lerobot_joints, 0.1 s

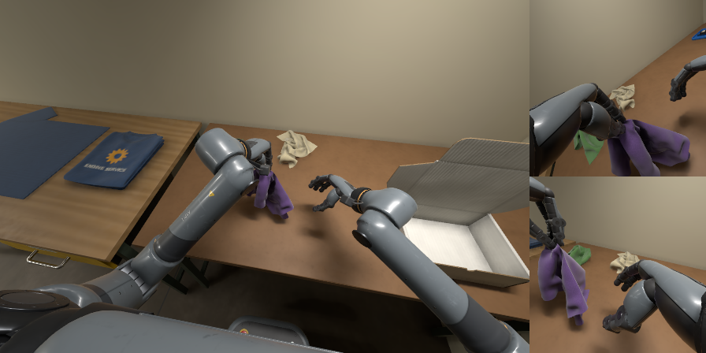R joints 2 47 -29 132 29 -51 59, 494 -94 133, 5 55 -83, 99 6 11, 61, tips 16 8 123, 27 86 125, 6 85 125, -16 85 121. L joints 16 22 -29 132 11 -86 36, 520 68 211, 16 -19 -97, -96 21 -20, 0, tips 16 -38 124, 24 -52 125, 6 -53 125, -13 -48 121. Torso joints 712. Base. Head 9 49. Camera 127 12 624, 65 10 -75, 15 -99 0
{"right_j1.pos": 1.5, "right_j2.pos": 46.6, "right_j3.pos": -28.9, "right_j4.pos": 132.4, "right_j5.pos": 28.7, "right_j6.pos": -50.9, "right_j7.pos": 58.8, "right_grip.pos": 64, "right_thumb_x.pos": 16.4, "right_thumb_y.pos": 7.6, "right_thumb_z.pos": 123.3, "right_index_x.pos": 27.1, "right_index_y.pos": 86.0, "right_index_z.pos": 125.4, "right_middle_x.pos": 5.6, "right_middle_y.pos": 85.1, "right_middle_z.pos": 124.8, "right_ring_x.pos": -16.0, "right_ring_y.pos": 84.6, "right_ring_z.pos": 121.0, "left_j1.pos": 15.6, "left_j2.pos": 21.6, "left_j3.pos": -28.6, "left_j4.pos": 132.0, "left_j5.pos": 11.3, "left_j6.pos": -85.7, "left_j7.pos": 35.5, "left_grip.pos": 0, "left_thumb_x.pos": 15.9, "left_thumb_y.pos": -37.8, "left_thumb_z.pos": 124.3, "left_index_x.pos": 23.9, "left_index_y.pos": -52.2, "left_index_z.pos": 125.4, "left_middle_x.pos": 5.6, "left_middle_y.pos": -53.2, "left_middle_z.pos": 124.7, "left_ring_x.pos": -12.6, "left_ring_y.pos": -47.7, "left_ring_z.pos": 121.2, "t1.pos": 712.4, "forward.pos": 0.0, "left.pos": 0.0, "turn_left.pos": 0.0, "pan.pos": 8.6, "tilt.pos": 48.8}

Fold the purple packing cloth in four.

{"right_j1.pos": -3.4, "right_j2.pos": 45.3, "right_j3.pos": -28.2, "right_j4.pos": 129.8, "right_j5.pos": 32.9, "right_j6.pos": -43.2, "right_j7.pos": 57.7, "right_grip.pos": 64, "right_thumb_x.pos": 16.6, "right_thumb_y.pos": 7.7, "right_thumb_z.pos": 123.3, "right_index_x.pos": 27.1, "right_index_y.pos": 85.0, "right_index_z.pos": 124.4, "right_middle_x.pos": 5.6, "right_middle_y.pos": 85.3, "right_middle_z.pos": 124.7, "right_ring_x.pos": -16.3, "right_ring_y.pos": 85.1, "right_ring_z.pos": 120.9, "left_j1.pos": 15.6, "left_j2.pos": 21.6, "left_j3.pos": -28.6, "left_j4.pos": 132.0, "left_j5.pos": 11.2, "left_j6.pos": -85.7, "left_j7.pos": 35.5, "left_grip.pos": 1, "left_thumb_x.pos": 20.5, "left_thumb_y.pos": -70.0, "left_thumb_z.pos": 109.6, "left_index_x.pos": 21.7, "left_index_y.pos": -31.9, "left_index_z.pos": 115.7, "left_middle_x.pos": 5.6, "left_middle_y.pos": -44.3, "left_middle_z.pos": 119.7, "left_ring_x.pos": -12.3, "left_ring_y.pos": -48.0, "left_ring_z.pos": 120.7, "t1.pos": 712.4, "forward.pos": 0.0, "left.pos": 0.0, "turn_left.pos": 0.0, "pan.pos": 8.7, "tilt.pos": 48.8}
